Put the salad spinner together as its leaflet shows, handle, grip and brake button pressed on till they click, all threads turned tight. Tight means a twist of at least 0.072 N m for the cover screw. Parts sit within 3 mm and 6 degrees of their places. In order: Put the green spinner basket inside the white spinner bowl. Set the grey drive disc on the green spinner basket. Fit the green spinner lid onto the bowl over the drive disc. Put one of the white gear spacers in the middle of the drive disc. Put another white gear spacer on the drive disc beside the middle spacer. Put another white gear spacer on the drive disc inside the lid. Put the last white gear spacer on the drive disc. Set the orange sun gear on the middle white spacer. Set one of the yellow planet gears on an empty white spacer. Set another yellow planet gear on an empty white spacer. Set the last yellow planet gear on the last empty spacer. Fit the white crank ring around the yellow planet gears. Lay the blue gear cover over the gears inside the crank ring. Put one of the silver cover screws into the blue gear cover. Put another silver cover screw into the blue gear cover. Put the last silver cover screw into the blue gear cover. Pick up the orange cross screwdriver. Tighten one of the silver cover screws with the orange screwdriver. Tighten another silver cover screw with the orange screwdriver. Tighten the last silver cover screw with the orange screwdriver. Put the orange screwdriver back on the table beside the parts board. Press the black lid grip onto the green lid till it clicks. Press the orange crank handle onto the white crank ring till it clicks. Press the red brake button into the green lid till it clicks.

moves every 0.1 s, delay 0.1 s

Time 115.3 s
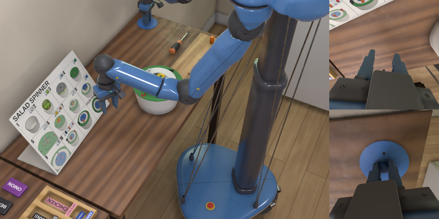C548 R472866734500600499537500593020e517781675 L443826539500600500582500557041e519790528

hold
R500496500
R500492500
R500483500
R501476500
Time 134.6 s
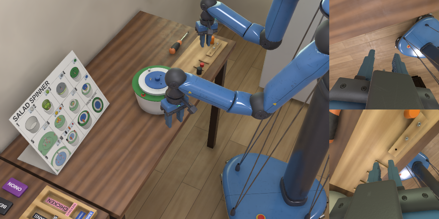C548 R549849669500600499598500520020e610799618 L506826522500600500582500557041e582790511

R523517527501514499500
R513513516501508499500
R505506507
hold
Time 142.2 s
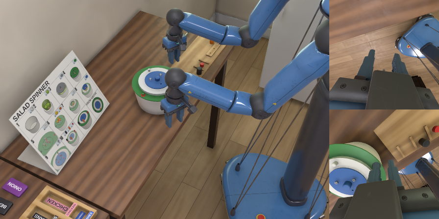C548 R510832620500600499574501567020e589796616 L506826522500600500582500557041e582790511

R533512539501454500500
R533512538500453500500
R533512538500454500500
R534512539501454500500
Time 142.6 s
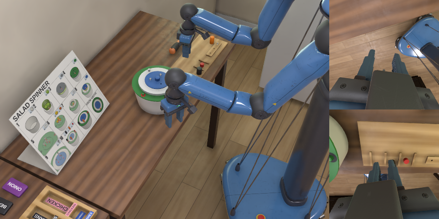C548 R525838638500600499513501599020e601798618 L506826522500600500582500557041e582790511

R533511538501455500500
R532511537501455499500
R531512538501455500500
R532512538501456500500
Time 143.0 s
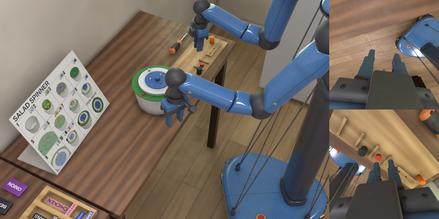C548 R537842652500600499455500589020e607799617 L506826522500600500582500557041e582790511

R532512537501456500500
R532512537501456500500
R531512537501457499500
R530513537501457499500
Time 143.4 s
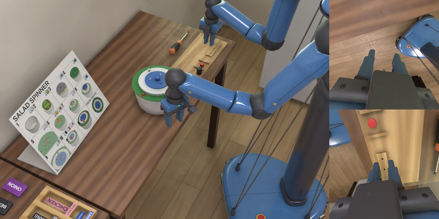C548 R551847669499600499410500543020e611799617 L506826522500600500582500557041e582790511

R525512531501464500500
R519511523501473500500
R511507513501484499500
hold
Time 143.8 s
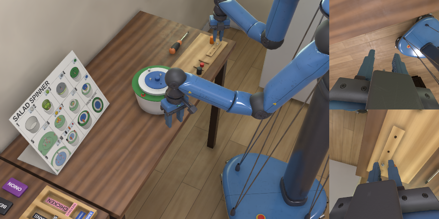C548 R563853683500600500401500488020e610799619 L506826522500600500582500557041e582790511

R500500501500499500500
hold
hold
R500505500500498500500
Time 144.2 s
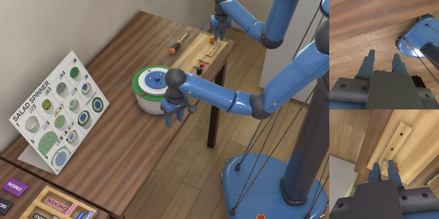C548 R563854683500600500401500485020e610799619 L506826522500600500582500557041e582790511

R500512501500494500500
R501515501500491500500
R501514501500492500500
R500510501500495500500
